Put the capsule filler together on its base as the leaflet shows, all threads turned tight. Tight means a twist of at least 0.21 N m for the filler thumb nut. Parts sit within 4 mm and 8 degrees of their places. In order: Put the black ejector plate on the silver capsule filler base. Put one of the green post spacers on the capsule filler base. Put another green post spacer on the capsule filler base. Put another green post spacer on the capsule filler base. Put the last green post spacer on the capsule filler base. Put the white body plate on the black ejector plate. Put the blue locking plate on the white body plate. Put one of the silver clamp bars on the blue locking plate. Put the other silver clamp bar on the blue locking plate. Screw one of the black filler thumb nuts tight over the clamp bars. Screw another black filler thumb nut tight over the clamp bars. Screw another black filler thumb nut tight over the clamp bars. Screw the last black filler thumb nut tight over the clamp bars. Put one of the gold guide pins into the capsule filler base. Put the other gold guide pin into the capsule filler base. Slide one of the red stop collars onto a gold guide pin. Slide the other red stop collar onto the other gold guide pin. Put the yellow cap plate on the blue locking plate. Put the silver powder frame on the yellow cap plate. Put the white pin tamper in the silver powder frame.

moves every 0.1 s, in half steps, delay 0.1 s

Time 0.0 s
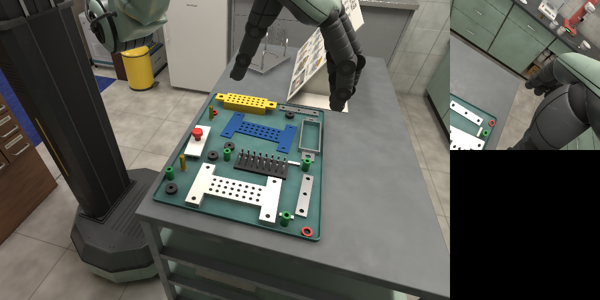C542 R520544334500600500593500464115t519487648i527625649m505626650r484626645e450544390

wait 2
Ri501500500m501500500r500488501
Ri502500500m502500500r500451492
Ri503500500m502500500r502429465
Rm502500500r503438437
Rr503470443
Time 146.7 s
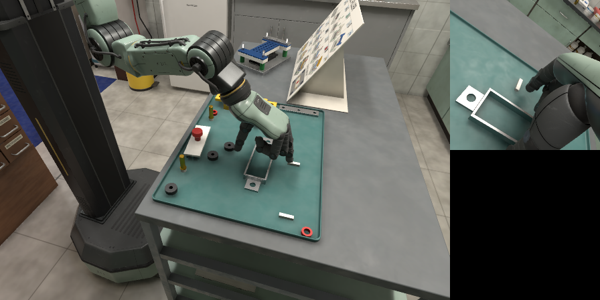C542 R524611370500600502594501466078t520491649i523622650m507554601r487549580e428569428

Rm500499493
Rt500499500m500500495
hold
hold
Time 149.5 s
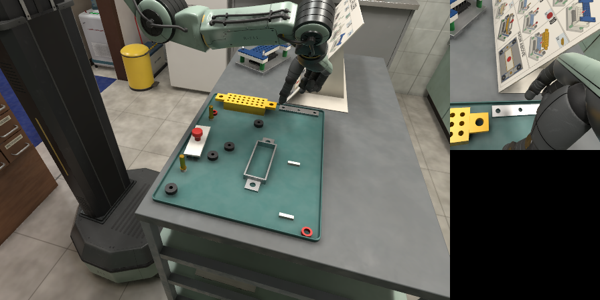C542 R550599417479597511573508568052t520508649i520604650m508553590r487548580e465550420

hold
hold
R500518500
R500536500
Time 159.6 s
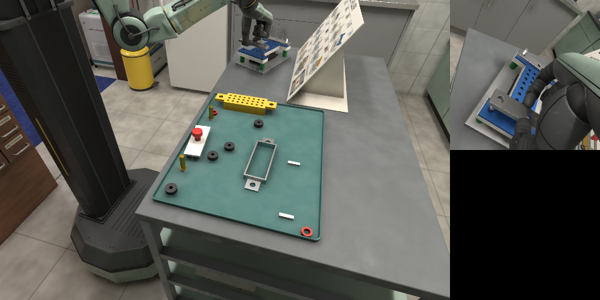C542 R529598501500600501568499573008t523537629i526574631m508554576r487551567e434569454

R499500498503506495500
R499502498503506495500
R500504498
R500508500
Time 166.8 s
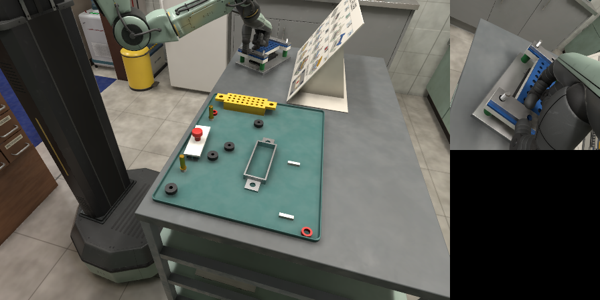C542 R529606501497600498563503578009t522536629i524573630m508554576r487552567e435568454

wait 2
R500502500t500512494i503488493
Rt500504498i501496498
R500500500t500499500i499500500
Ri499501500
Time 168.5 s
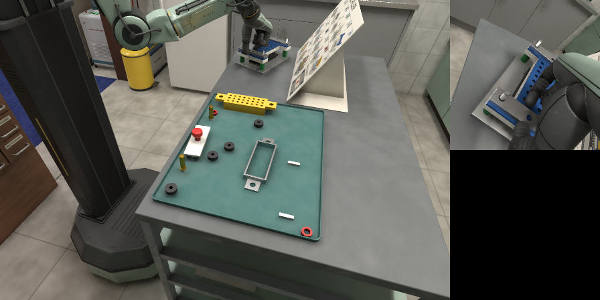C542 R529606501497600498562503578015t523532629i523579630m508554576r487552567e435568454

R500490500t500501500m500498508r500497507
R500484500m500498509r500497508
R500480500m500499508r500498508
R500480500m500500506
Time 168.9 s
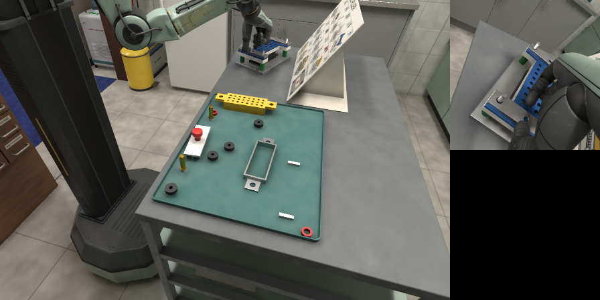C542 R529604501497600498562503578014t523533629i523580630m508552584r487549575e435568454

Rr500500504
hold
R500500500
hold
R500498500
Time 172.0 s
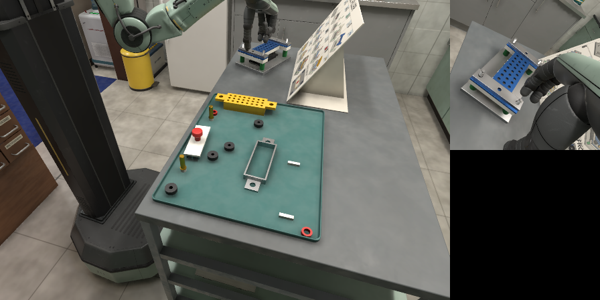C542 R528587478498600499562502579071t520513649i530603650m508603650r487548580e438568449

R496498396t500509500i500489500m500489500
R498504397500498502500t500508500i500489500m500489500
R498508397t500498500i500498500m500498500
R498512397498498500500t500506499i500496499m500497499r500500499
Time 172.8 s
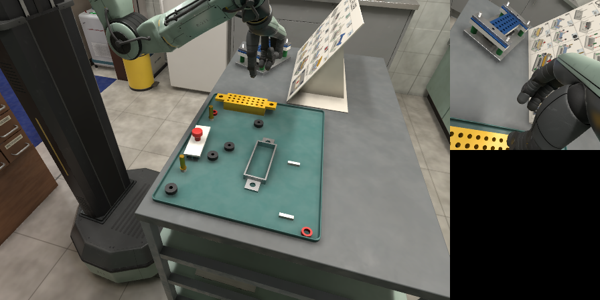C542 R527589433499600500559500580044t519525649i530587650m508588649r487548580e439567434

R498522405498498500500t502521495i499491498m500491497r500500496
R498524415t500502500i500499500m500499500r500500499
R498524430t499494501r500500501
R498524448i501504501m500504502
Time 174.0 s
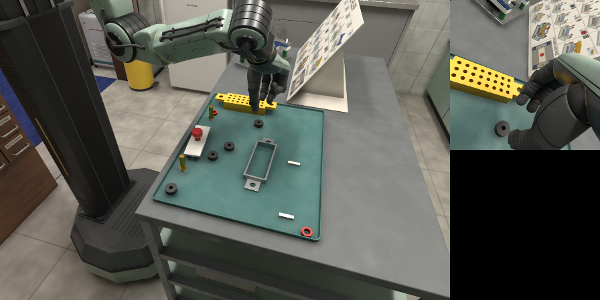C542 R526599407500600499559501581039t519527649i531585650m508585650r487548580e442564423

R500546502502500500500
R501554502
R500552500
R500544500
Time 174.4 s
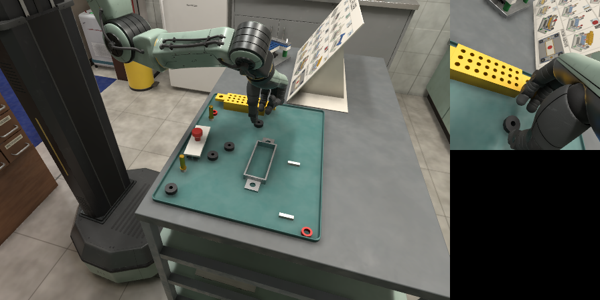C542 R526610407499600500559500581039t519527649i531585650m508585650r487548580e441564424

R500532500500500498500
R500522502
hold
R500504500
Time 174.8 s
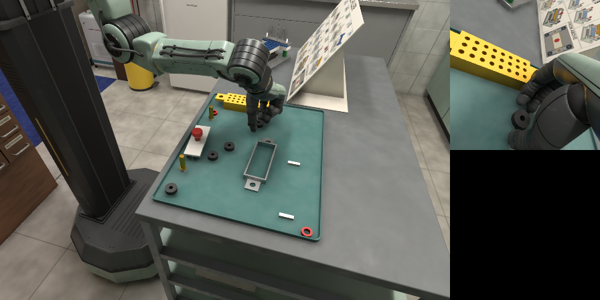C542 R526616407500600501559500581039t519527649i531585650m508585650r487548580e440565424

R500502500
hold
Rt500502500i500499500m500498500
Rt500506500i500496500m500495500
hold
Ri500496500m500495500
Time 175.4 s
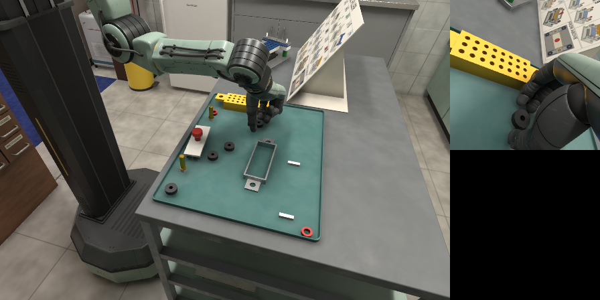C542 R526616407500600500559500581037t519528649i531584650m508583650r487548580e440565425

Rt500505500i500496500m500495500
Ri500496500m500495500
Rt500505500i500496500m500495500
Rt500505500i500496500m500495500
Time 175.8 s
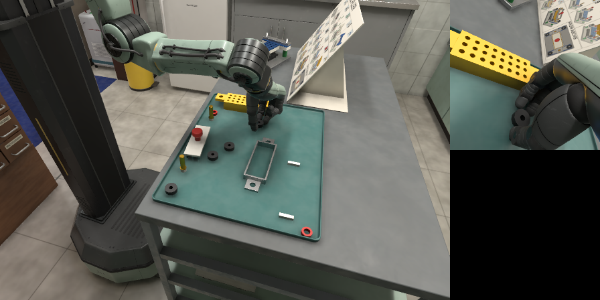C542 R526616407500600500559500581026t519533649i531578650m508577650r487548580e440565425

Rt500506500i500496500m500498500
Rt500501499i500496500m500500499
Ri500495500
Rt500505499i500499500m500497499
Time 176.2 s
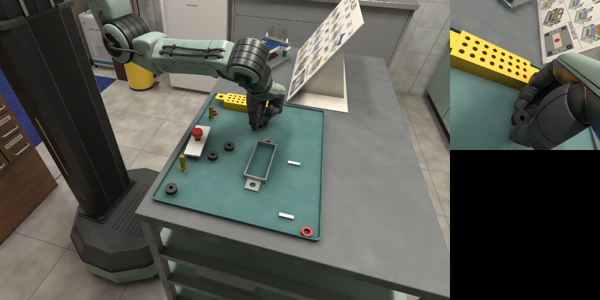C542 R526616407500600500559500581021t520534650i531574650m508575650r487548580e440565425

Rt500510498m500495499r500500499
Rt501514498i499498499m500494499r500500496
R500502500t501514497i499496498
R500490502m499494497r500500496
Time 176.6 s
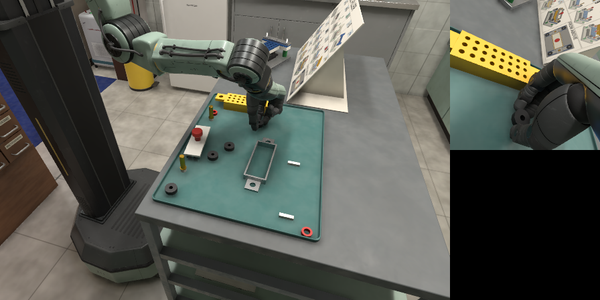C542 R526616407500600500559500581020t519535649i531574650m509574650r487549579e440565425

R501476504m499493497r500500497
R504458509r500500497
R508448518r500500497
R513450538500498500500r500501497
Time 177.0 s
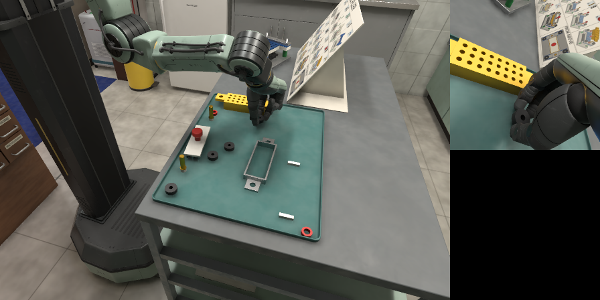C542 R526611408500600500559500581019t520536649i531574650m508574650r487549574e440565425

R519458556
R525466576r500501497
R530472590500498500500
R531474594r500501497
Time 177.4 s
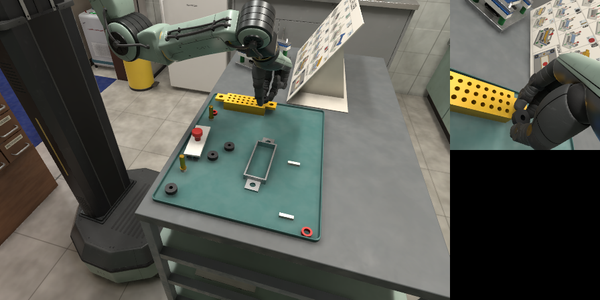C542 R530601420500600500558500582019t520536649i531574650m508574650r487550571e442565428

R533474594502498500500
R532474596502498500500
R532476596502498499500r500501499
R532478596502498499500
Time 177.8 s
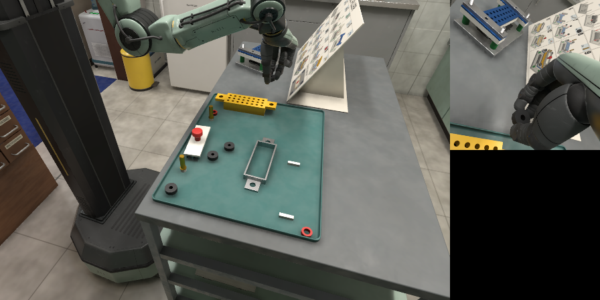C542 R537596441499600500556501583019t520536649i531574650m508574650r487551568e446564435

R532480596
R532484596500498498500
R534486597500496498500
R534488599
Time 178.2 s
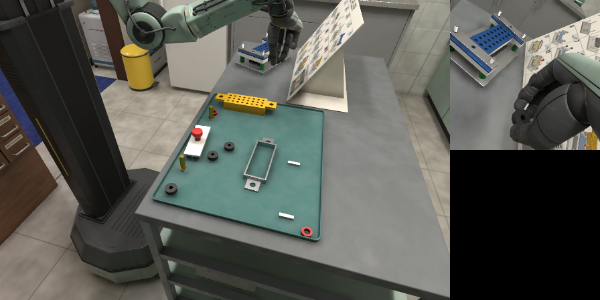C542 R545592463499600500555500583019t520536649i531574650m508574650r487551567e452562442

R534490599502498500500
R532492598
R534494597500498498500
R534496597
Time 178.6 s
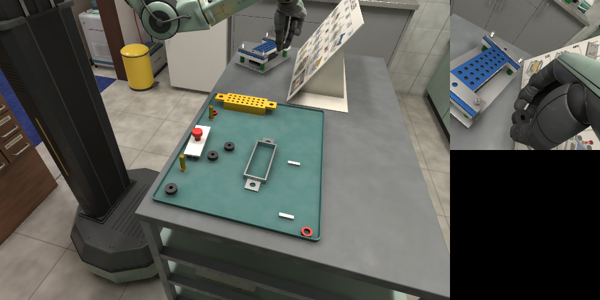C542 R552589484499600500554501584019t520536649i531574650m508574650r487551567e459558450

R534498599502498499500
R532500596
R531502592500498498500
R526504578
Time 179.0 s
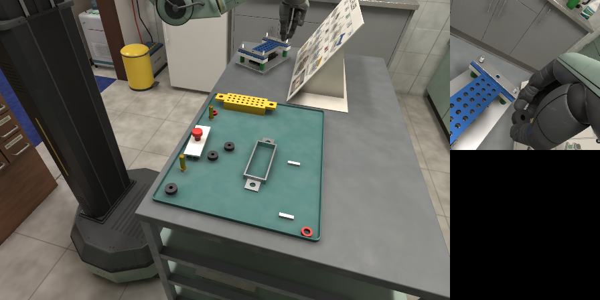C542 R559589506499600500552501585019t520536649i531574650m508574650r487551567e467551459

R522508563502498499500
R516514543
R508518525
R504512509
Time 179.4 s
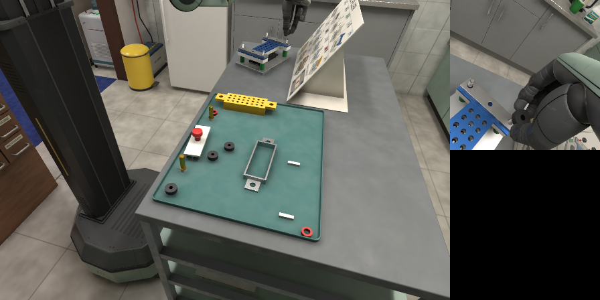C542 R564591521498600500551501586019t520536649i531574650m508574650r487551567e473545467

hold
R500500498500500498500
hold
hold
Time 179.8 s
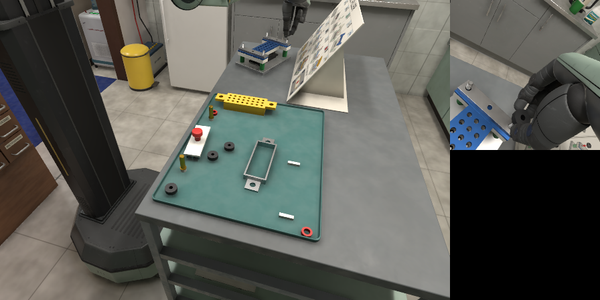C542 R565592522499600501551500586019t520536649i531574650m508574650r487551567e473545467

hold
R500502498499500498500
R500502498495500497500
R498504500495500497500t500511497m500492497
R498504500495500497500
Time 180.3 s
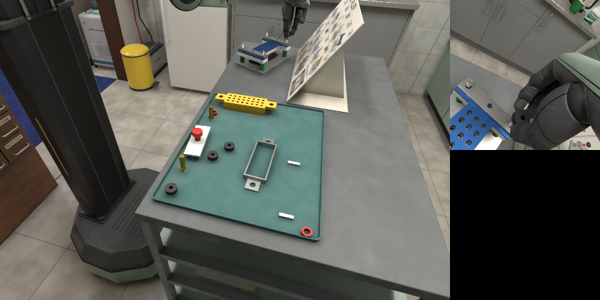C542 R565593522501600499551501586019t520536649i531574650m508574650r487551567e472545467

R498506500
R500506500
R500508500
R500508500
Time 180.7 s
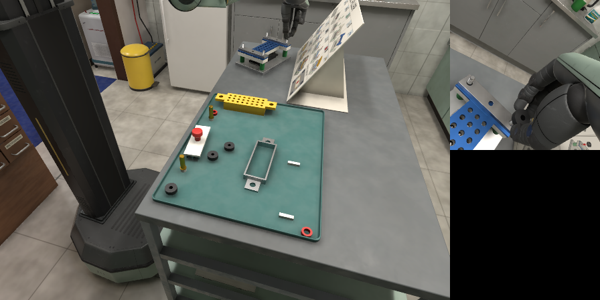C542 R565594522502600496551502586019t519536649i531573649m508574650r487551567e471546468

R500508500
R500508500
R500508500
R500508500
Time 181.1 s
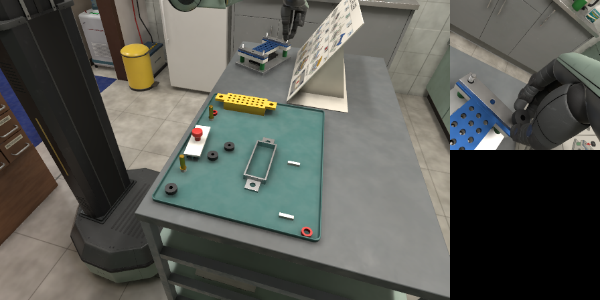C542 R565596522502600497551502586019t519536649i531573649m508574650r487551567e471546468

R500506500
R500506500
hold
hold
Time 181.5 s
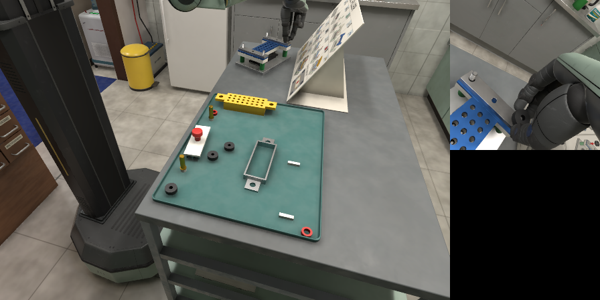C542 R565598522502600497551502586019t519536649i531573649m508574650r487551567e471546468

hold
R500500498503502503500t500509498i499497499m500494497
R501500496507502504500t500503499i500499500m500498499
R500500498505500503500t500499500i500501500m500501500
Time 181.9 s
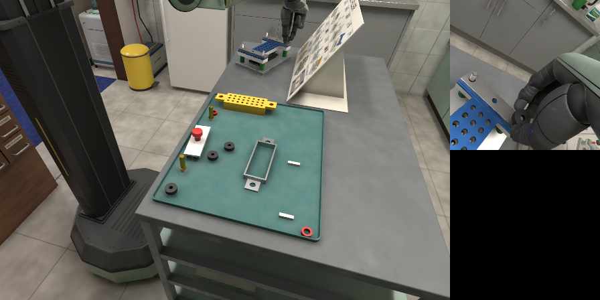C542 R565598522501600498552501586019t519536649i531574649m508574650r487551567e471546468

R505498497
R524498495505500497500t500499500i500501500m500501500
R536496496507500496500t500499500i500501500m500501500
R496496517505500497500t500499500i500503500m500503500
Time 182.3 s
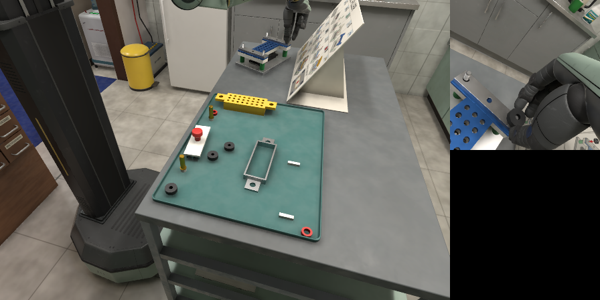C542 R568598521501600502551498586024t520533649i531575650m508575650r487551567e473545467

R444500536502500499500t500497500i500504500m500505500r500499504
R434502517t502499499i500504500r500499506
R464498485t505504499m500503500r500499507
R520500460t501502499r500499507
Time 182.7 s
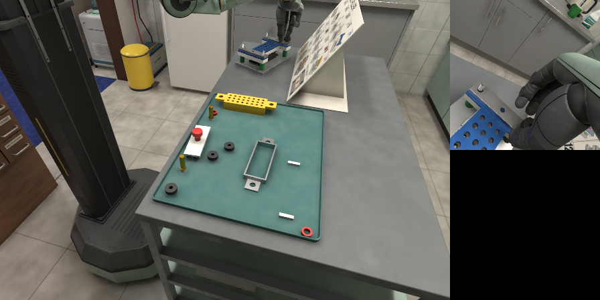C542 R560597524503600504551495586031t519530649i531579650m508580650r487550572e467550467

R565504454i500501500r500499506
R564502481r500498505
R531500516r500499503
R473498543
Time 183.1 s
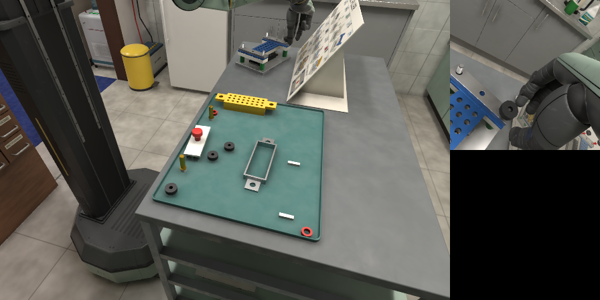C542 R570598519502600504551496586031t520531648i531581650m508581650r487548579e474544465

R433498546
R436500517
R469502482t504505500
R525504457t501502500
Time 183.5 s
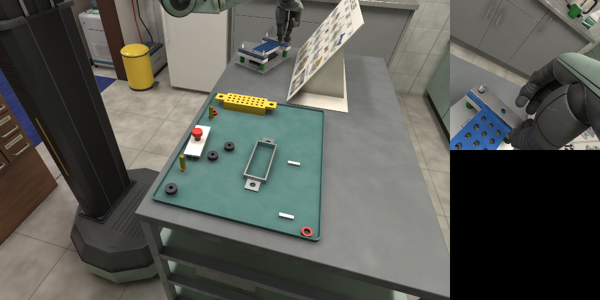C542 R560597525503600503551496586031t519530648i531581650m508581650r487548580e467550467

R565502454
R562500482
R529500517
R475498543
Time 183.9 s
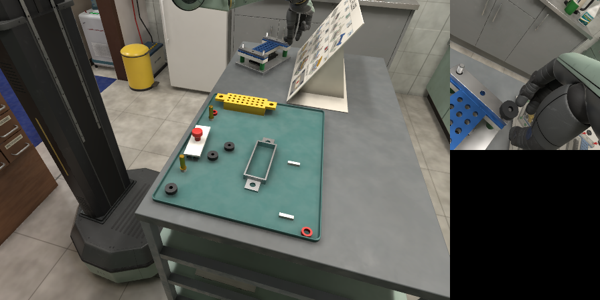C542 R570598519502600504551496586030t520532648i531581650m508581650r487548580e474544465

R435498546
R436500517
R469500482t504505500
R525502457
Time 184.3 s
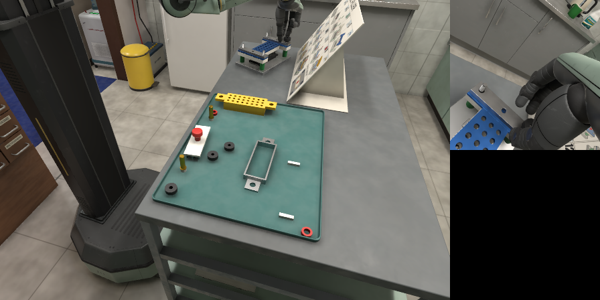C542 R560597524503600503551496586031t519531648i531581650m508581650r487548580e467550467

R565502454
R562502480
R531500516
R475498543t499499500
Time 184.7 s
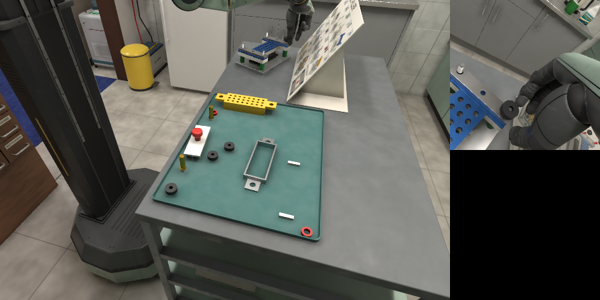C542 R570598519502600504551496586030t520532649i531581650m508581650r487548580e474544465

R435496546
R436500517t502501500
R469500482t505505499
R524502459t501502500
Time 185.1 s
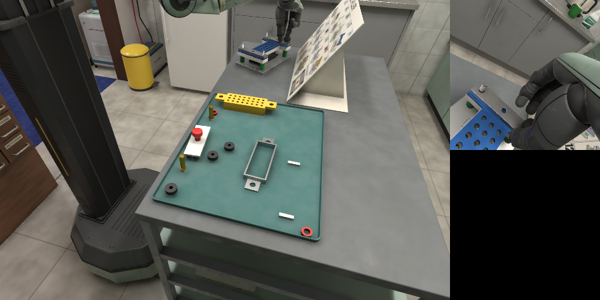C542 R560597524503600503551496586031t519531649i531581650m508581650r487548580e467550467

R567502454
R562502480
R531500516
R475498543
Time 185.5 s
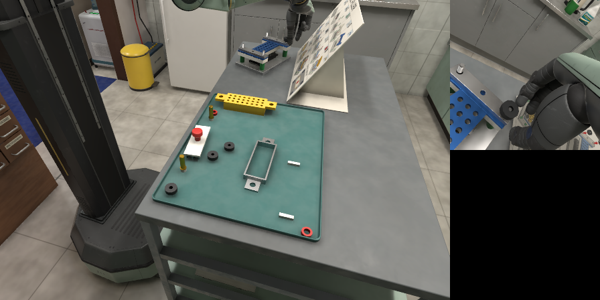C542 R570598519502600504551496586030t519532649i531581650m508581650r487548580e474544465

R435498546
R436502517
R469500482t505505499
R524502459
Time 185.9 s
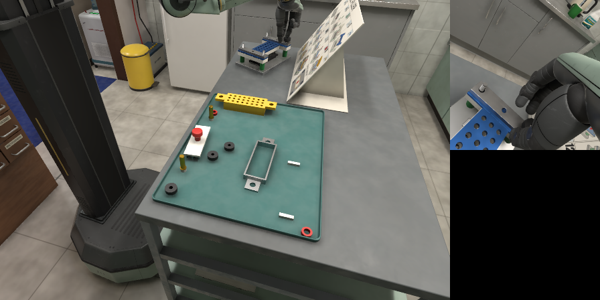C542 R560598525503600503551496586031t519531649i531581650m508581650r487548580e467550467

R565502454
R562500480t500499500
R531500516
R475498543
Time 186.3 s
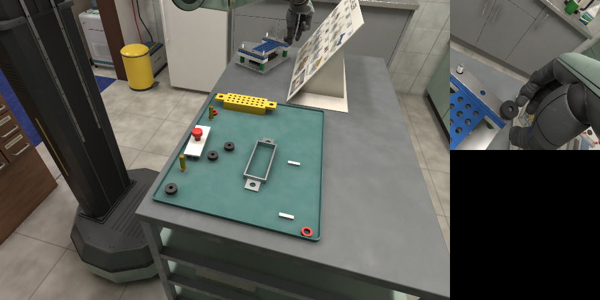C542 R570598519502600504551496586030t520532648i531581650m508581650r487548580e474544465

R435498546
R436500517
R469500482t504505500
R525502457t501502500
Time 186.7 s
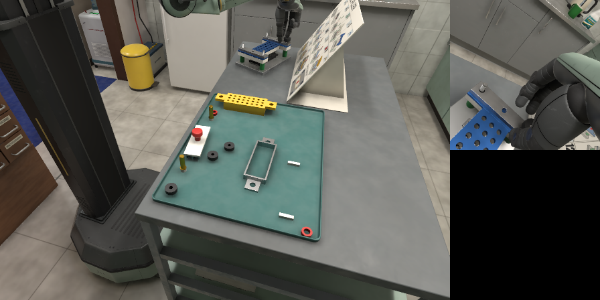C542 R560598525503600503551496586031t519530649i531581650m508581650r487548580e467550467

R565502454t500501500
R562502480
R531500516
R478498542
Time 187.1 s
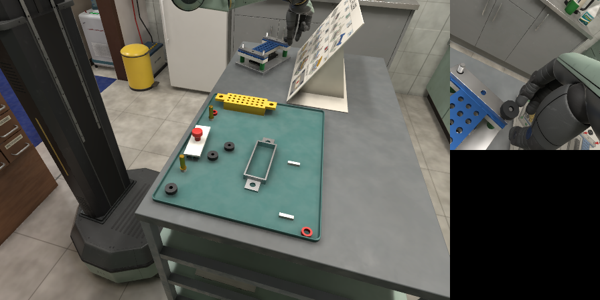C542 R570598519502600504551496586030t520532649i531581650m508581650r487548580e474544465

R435498546
R436500517
R469500482t504505500
R524502459t501501500
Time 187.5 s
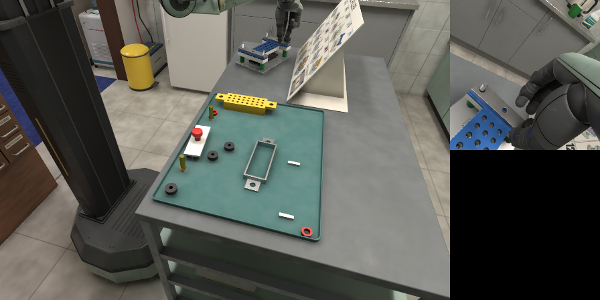C542 R560598524503600503551496586031t519531649i531581650m508581650r487548580e467550467

R564502456
R562502480
R531500516
R478498542
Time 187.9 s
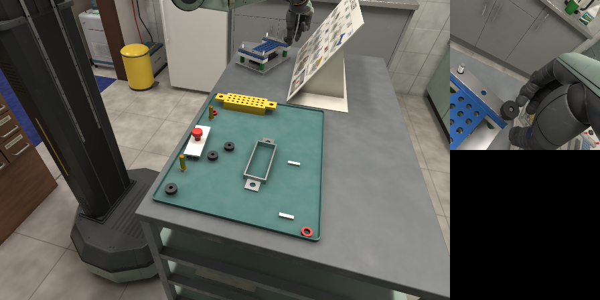C542 R570599519502600504551496586030t520532649i531581650m508581650r487548580e474544465

R438496545
R436500517
R469502482t504505499
R524502459t501502500
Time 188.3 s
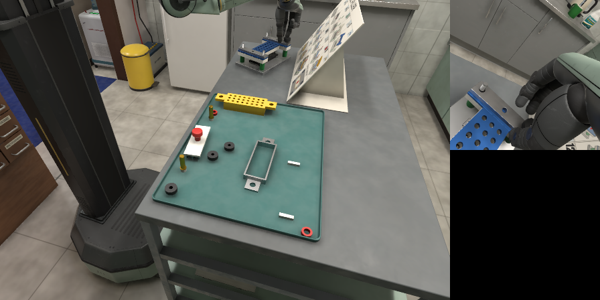C542 R560598525503600503551496586031t519531649i531581650m508581650r487548580e467550467

R562502455
R539504483495500503500
R496504517493500504500
R482500524493500502500i499497500
